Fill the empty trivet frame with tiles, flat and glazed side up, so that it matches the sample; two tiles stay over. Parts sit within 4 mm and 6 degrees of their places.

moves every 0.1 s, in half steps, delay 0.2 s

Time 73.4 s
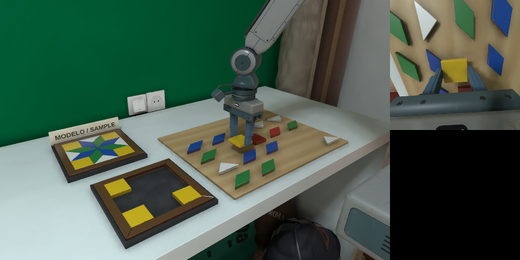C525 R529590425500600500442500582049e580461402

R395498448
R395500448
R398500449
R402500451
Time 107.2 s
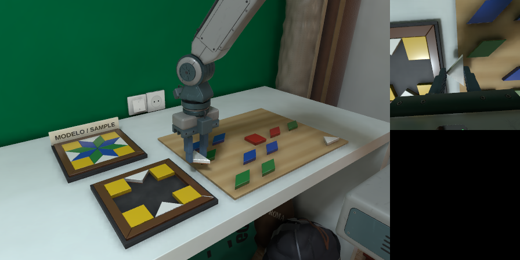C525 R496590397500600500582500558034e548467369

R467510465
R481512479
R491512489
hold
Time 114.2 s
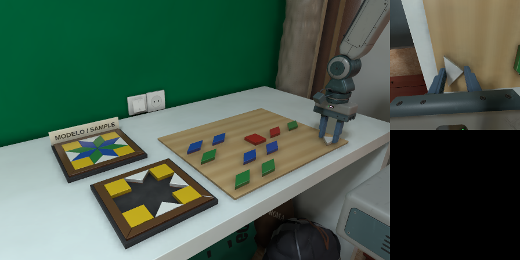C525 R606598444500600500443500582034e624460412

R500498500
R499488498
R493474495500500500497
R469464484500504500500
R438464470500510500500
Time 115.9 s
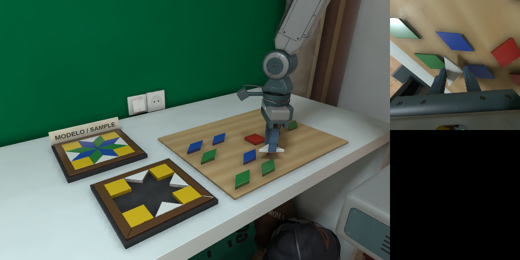C525 R546590413500600500510500599034e576453388

R392498445501548502500
R394498444501546502500
R394500444500542500500
R392500445498540501500e440530441
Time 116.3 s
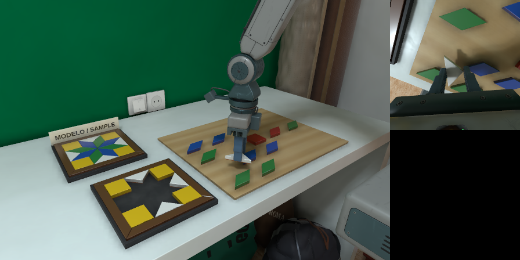C525 R523590401500600500544500590034e561457376

R392500445498540501500e443534441
R392500445501536502500e446538446
R394500447501532502500
R394500447501528502500
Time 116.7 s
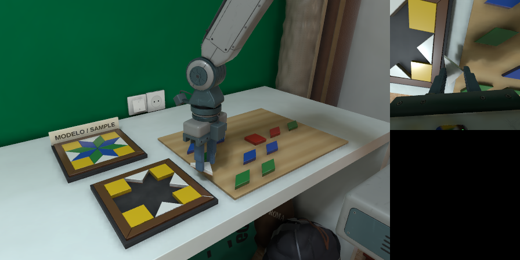C525 R502590390500600499566500575034e552463367

R396500447500520500500
R402500448500512500500
R413502455
R426506462
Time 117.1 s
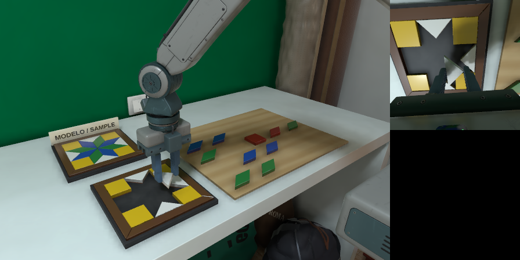C525 R477590377501600500581500559034e539476355

R441510471
R454512478
R472512487
R487510493
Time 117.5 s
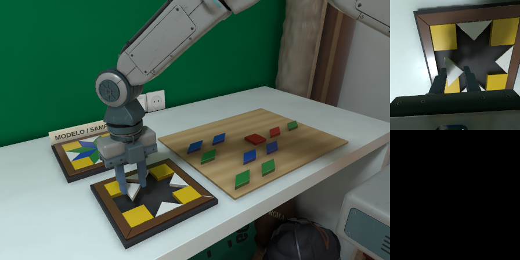C525 R462592369501600500582500558034e533486351

R496506498
hold
R500500500
hold
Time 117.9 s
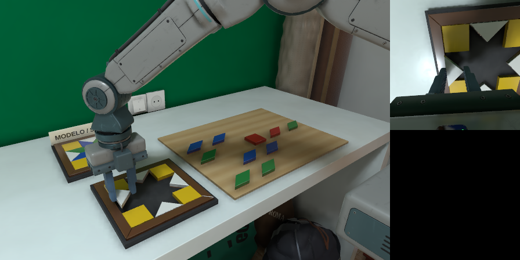C525 R459594368500600500581500558034e532488351

hold
R500502500500502500500
R501508502
R501510502
R500510500
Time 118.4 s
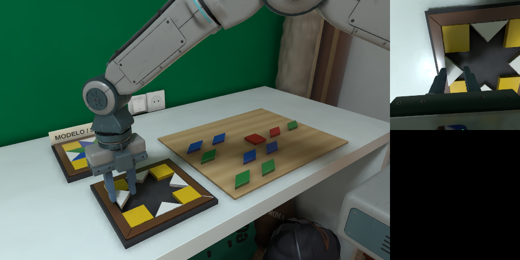C525 R459594367500600500582500557034e532488351

R500510500
R502510499
R500508500
R500504500
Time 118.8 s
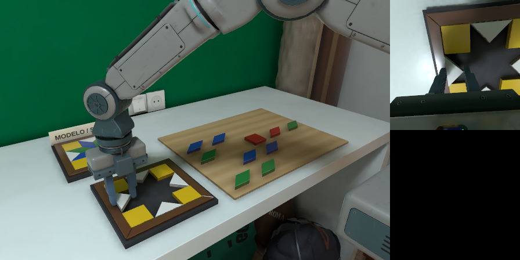C525 R459597368500600500582500557034e531490351

R500502500
hold
hold
R500500500500500500506
hold
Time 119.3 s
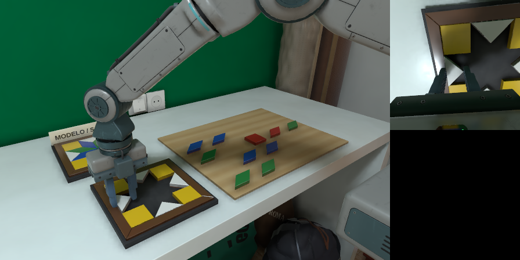C525 R459597367500600500582500557034e531490351

hold
hold
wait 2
R501486502
R504472502
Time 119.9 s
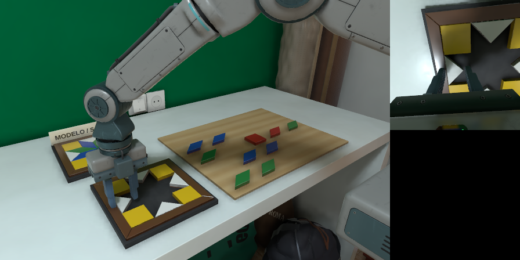C525 R459597367500600500582500557040e531490351

R523454507500506500500
R548446515500512500500
R582454526500526500500
R611474537500538500505
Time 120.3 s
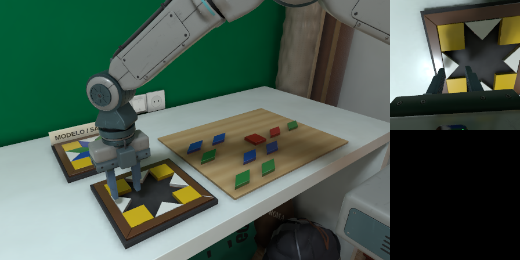C525 R464589369500600500584500554040e535481351

R625490538500548500500
R629496540500554500500
R626500540499556498500
R624500539499552498500
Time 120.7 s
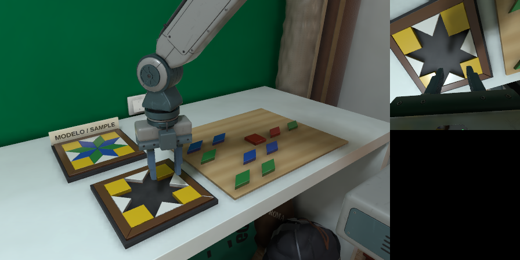C525 R486586376499600500596501528045e544468352

R616500536500544500500
R605500532502534499500
R588504527500522497500
R573508524499512498500
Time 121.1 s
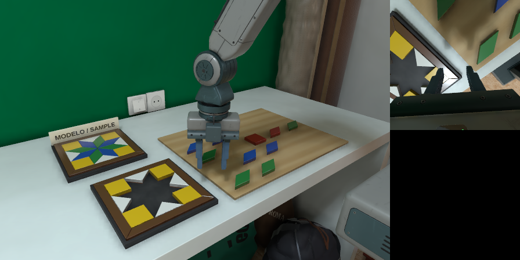C525 R512586384499600500600501492045e554457355

R558510518
R544512513
R526514507
R514512504
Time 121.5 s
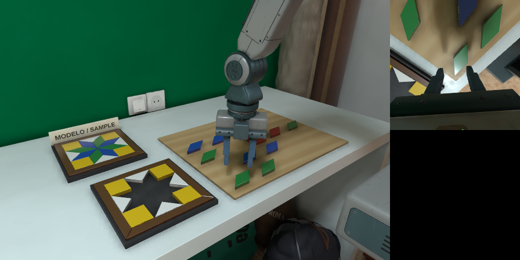C525 R527588389500600500599500484045e560453361

R504508502
hold
R500500500
hold
